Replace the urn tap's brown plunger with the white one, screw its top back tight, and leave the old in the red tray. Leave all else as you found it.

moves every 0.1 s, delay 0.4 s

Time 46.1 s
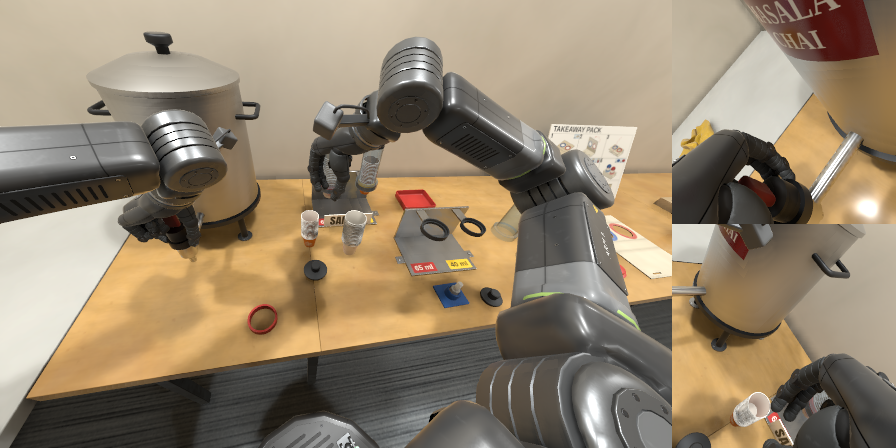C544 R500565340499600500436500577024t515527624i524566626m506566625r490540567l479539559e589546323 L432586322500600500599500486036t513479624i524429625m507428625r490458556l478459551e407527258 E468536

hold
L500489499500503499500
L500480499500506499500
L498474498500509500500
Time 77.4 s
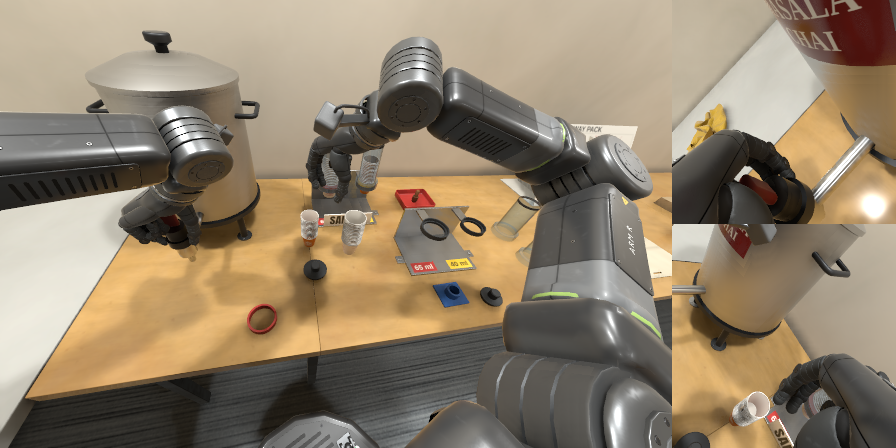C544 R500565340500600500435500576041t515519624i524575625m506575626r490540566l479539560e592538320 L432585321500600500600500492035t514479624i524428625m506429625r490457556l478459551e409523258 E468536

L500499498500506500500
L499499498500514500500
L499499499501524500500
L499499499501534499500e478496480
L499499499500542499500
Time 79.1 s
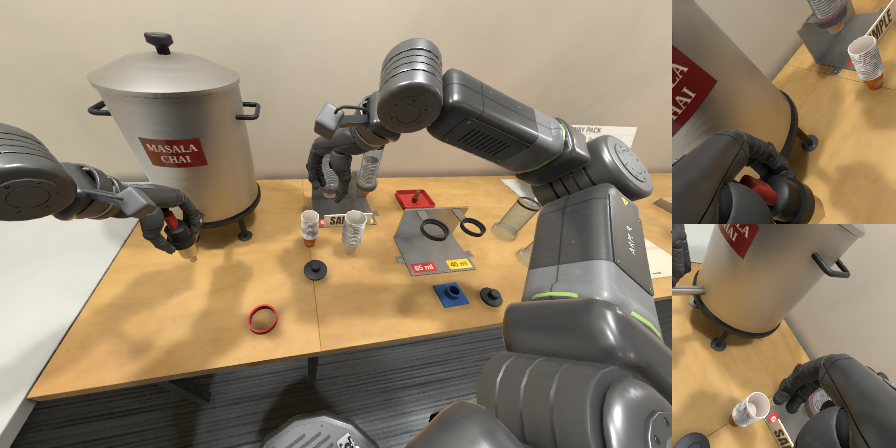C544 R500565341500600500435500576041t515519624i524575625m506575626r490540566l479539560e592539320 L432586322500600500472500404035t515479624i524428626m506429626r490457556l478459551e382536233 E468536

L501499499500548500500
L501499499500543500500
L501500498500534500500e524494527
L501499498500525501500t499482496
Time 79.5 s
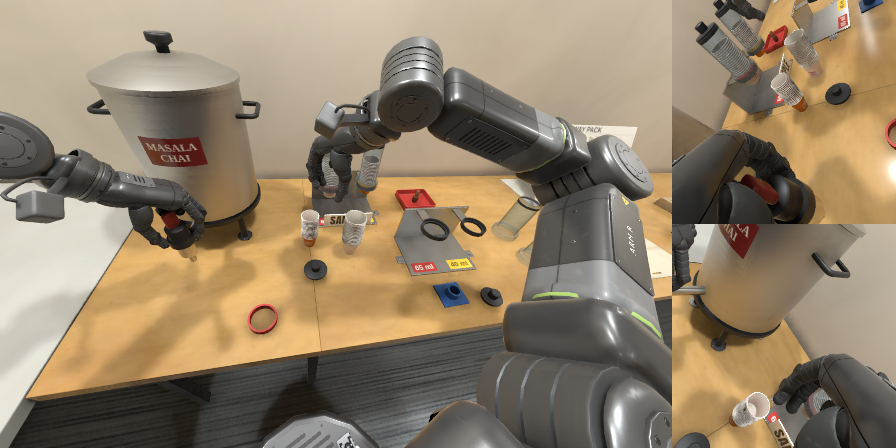C544 R500565340500600500435500576041t515519624i524575625m506575626r490540566l479539560e593539320 L432586323500600500418500442035t515480625i524428626m506430625r490457556l478459551e384550240 E468536

L501499498500514501500
L500499499500506501500
hold
hold
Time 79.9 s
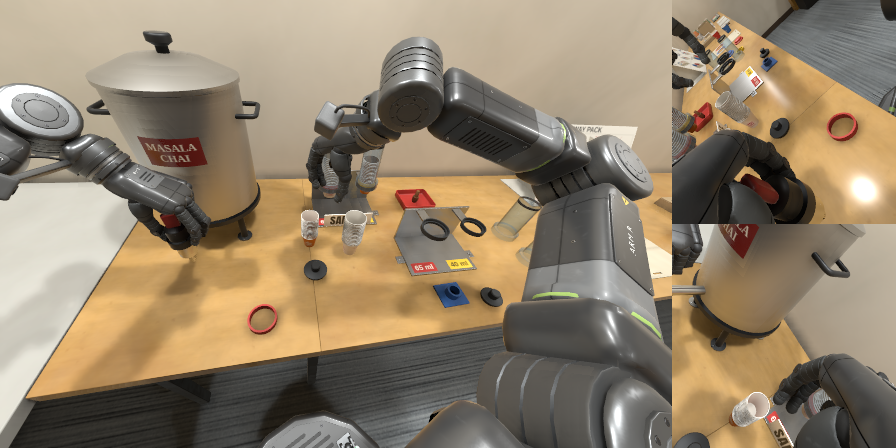C544 R500565340500600500435500576041t515519624i524575625m506575626r490540566l479539560e592539320 L433586322501600500400501501035t516480625i524428626m506430625r490457556l478459551e394552253 E468536

Lt499483497i499509498m500506498
L500499499500499501500t500492499i500504499m500503499
Lt500501500i500499500m500499500
L500499499500498500500
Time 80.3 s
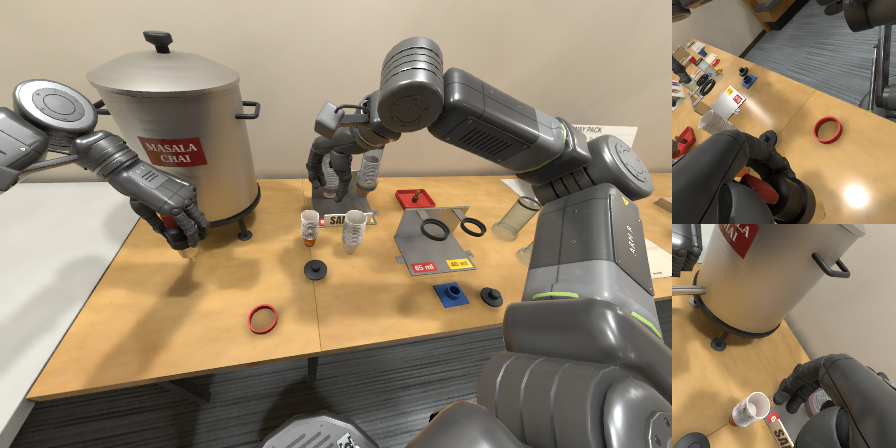C544 R500565340500600500435500576041t515519624i524575625m506575626r490540566l479539560e592539320 L433586323501600500401501514035t515480625i524428626m506430625r490457556l478459551e397552256 E468536

L499499497500492500500t500501500i499498500m500498500
L499499496500484500500t500501500i500498500m500498500
L499499496500478500500t500503500i500496500m500496500e483499482
L499499498500472500500t500504500i500495500m500494500r500502504l500500503e481497478
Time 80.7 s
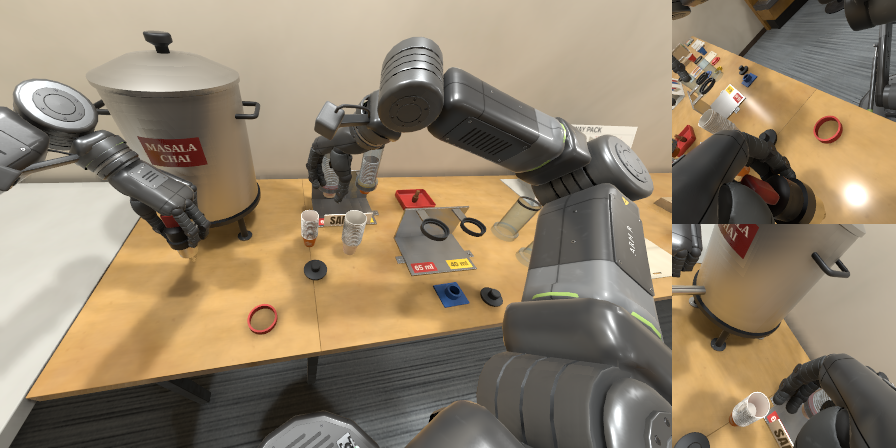C544 R500565340500600500435500576041t515519624i524575625m506575626r490540566l479539560e592539320 L433586323500600500401500514037t515481625i524428625m506429626r490457556l478459551e396551256 E468536

L499499499500462501500t500503500i500497500r500501503l500501503
L500500498500453500500t500500499r500502506l501503504
L500498498501451500500t500499500r500501504l501502505e482480470
L501498499501454500500t500499500l500500503e491458474
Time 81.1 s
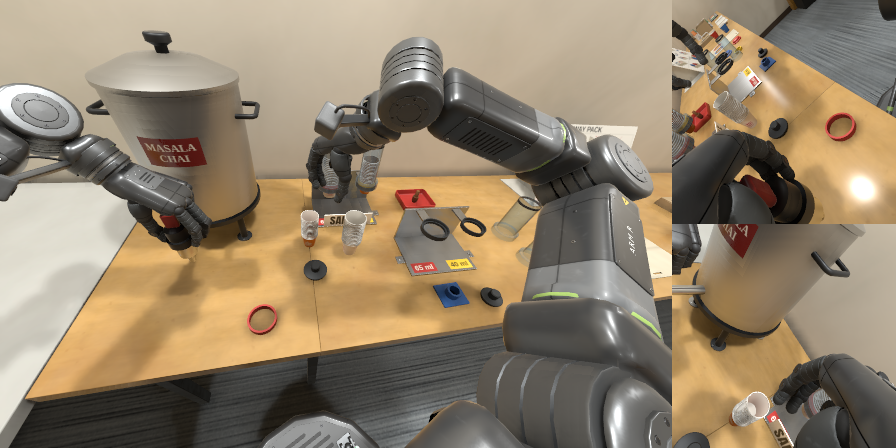C544 R500565340500600500435500576041t515519624i524575625m506575626r490540566l479539560e592539320 L432586322500600500400500492042t515483625i524425626m506427626r490457556l478459551e391552250 E468536

L501498499500456499500r500500502l500499503e501446481
L500499499500459499500r500500502l500500502
L500499499500460499500r500500502
L500500499500460500500r500500502
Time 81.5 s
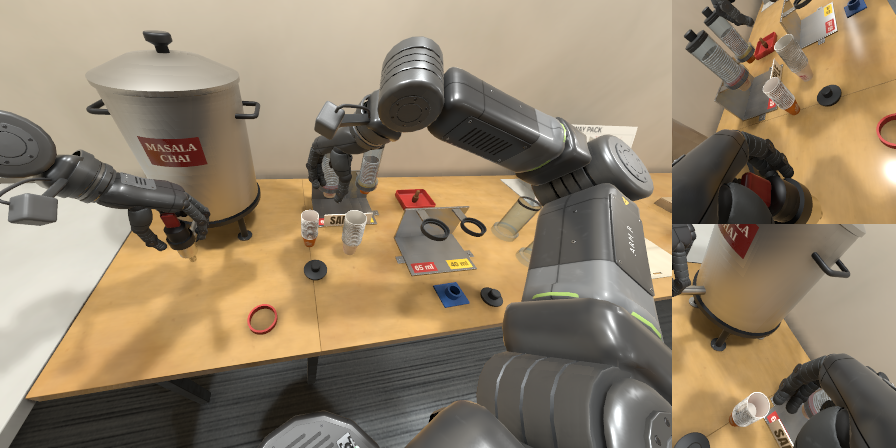C544 R500565340500600500435500576041t515519624i524575625m506575626r490540566l479539560e593539320 L432586322500600500420499440048t515485624i524422626m506422626r490459561l478461555e382547237 E468536

L500498499500459500500r500500502
L500498499501456500500l501500500
L500499499500452500500
L500499500500448500500e534482530
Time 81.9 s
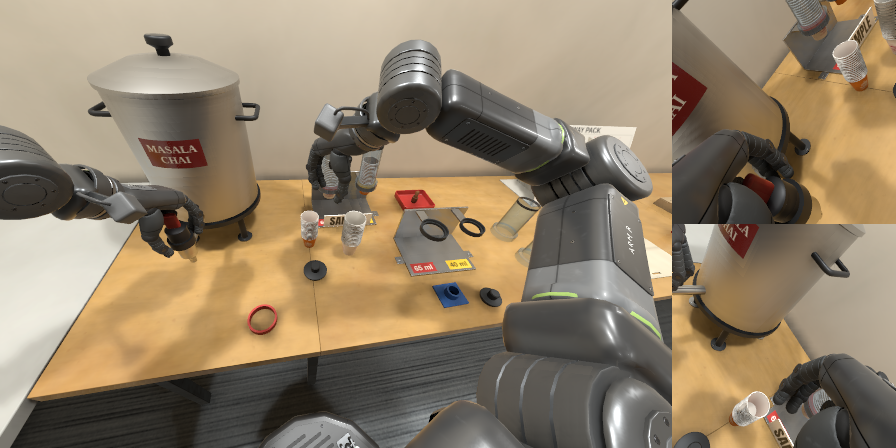C544 R500566341500600500435500576041t515519624i524575625m506575626r490540566l479539560e592539320 L432586322500600500478500402048t515485625i524422626m506422626r490460564l478461559e384529233 E468536

L500499500500447500500
L500498499500446500500
L500499498500447500500e539501534
L501500498499452500500
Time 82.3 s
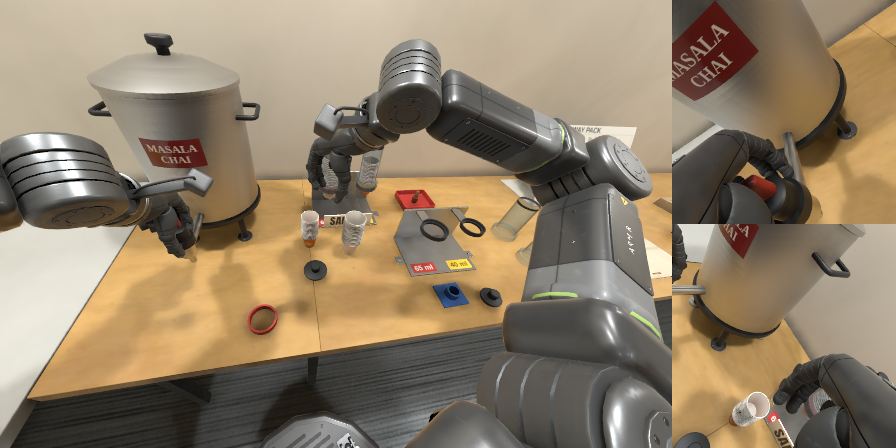C544 R500566341500600500435500576041t515519624i524575625m506575626r490540566l479539560e592539320 L432586322500600500542500409048t515485625i524422626m506422626r490460566l479461559e392520240 E468536

L501499498499461500500
L501499498500474500500
L500499498500488500500e510503508
hold
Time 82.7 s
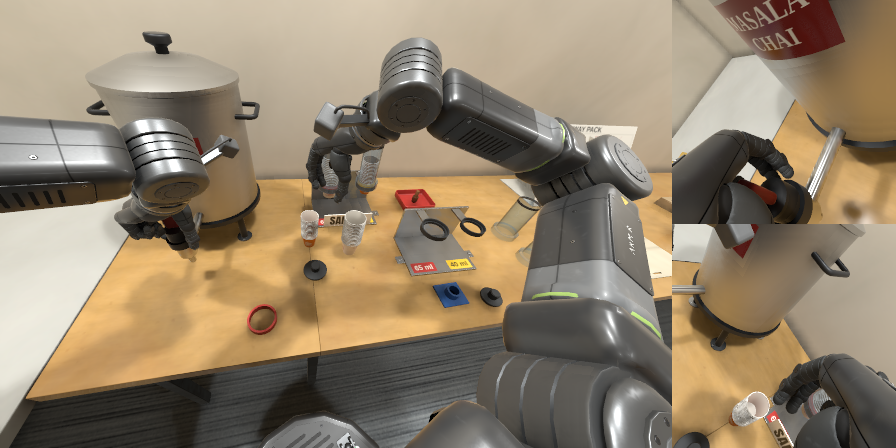C544 R500565340500600500435500576041t515519624i524575625m506575626r490540566l479539560e592539320 L432586322500600501590500457048t515485625i524422626m506422626r490460566l479461559e408517253 E468536

L500499499
hold
hold
Lt500497500i500503500m500503500
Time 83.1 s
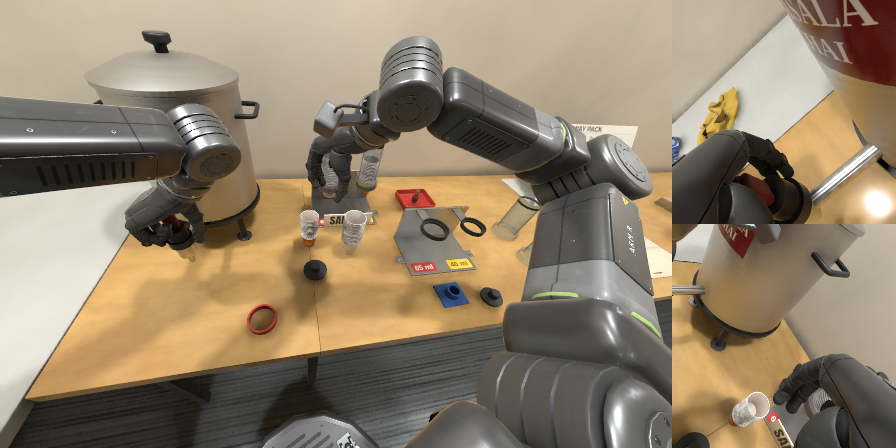C544 R500565340500600500435500576041t515519624i524575625m506575626r490540566l479539560e592538320 L432586322499600500600501507048t515485625i524422626m506422626r490460566l479461559e416519259 E468536

L499499498500502500500t500492500i500508500m500508500
L499499498500512500500t500488500i500512500m500512500
L500499499500525499500t500488500i500512500m500513500
L500499499500540499500t500497499i499502499m500502499e476492479
L501500499500550500500t501489497i499503498m500504497r500500498l500500498
L501500498500554500500t502482495i498506497m500506496r500500497e463500468
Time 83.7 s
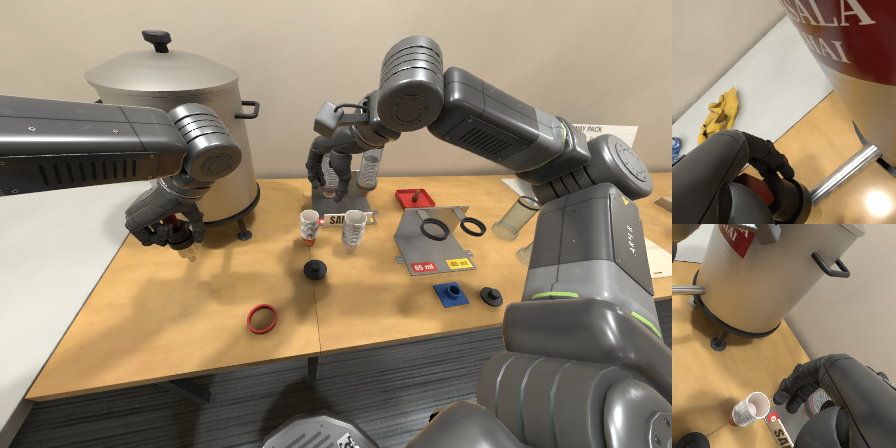C544 R500565340500600500435500576041t515519624i524575625m506575626r490540566l479539560e592539320 L432586322500600500600500506044t515483625i524424626m506423626r490460566l479461559e416518259 E468536

L500499498500554499500t501482496i499508498m500508497l501500497
L500499499501554499500t501482496i499510498m500510497r500500497
L500499499501552499500r500500497l501499498e467519471
L500498499500548500500r500500497l500500498
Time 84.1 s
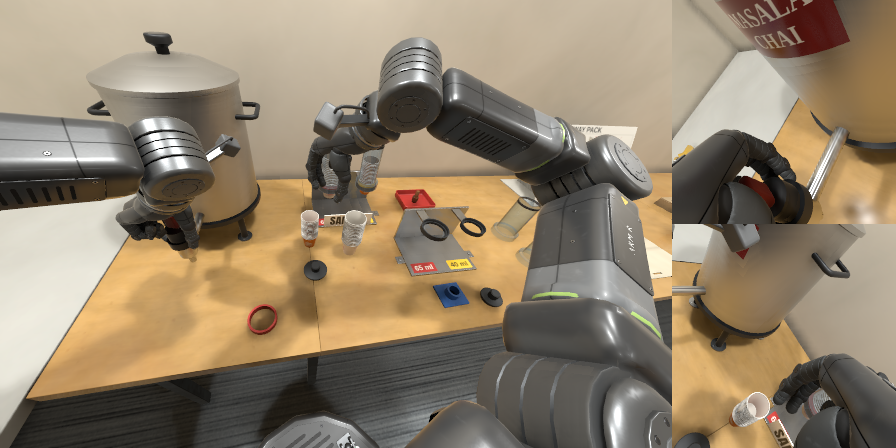C544 R500565340500600500435500576041t515519624i524575625m506575626r490540566l479539560e592539320 L432586322500600500592500461037t515481625i524429626m506428626r490460566l479461559e406516251 E468536

L500498499500543500500r500500497l500500498
L500499499501541499500
L500499499501540499500t500482496r500499497l500499498
L500498499501540500500e491538505
